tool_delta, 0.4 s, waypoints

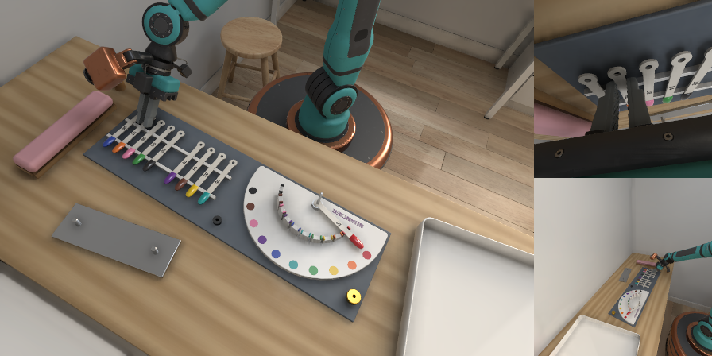R -249 626 559, -29 82 -50, 86 0 -52, 11. Camera 653, 6 84 54, 100 -7 0

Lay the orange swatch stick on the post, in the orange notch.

R486502480499500499496
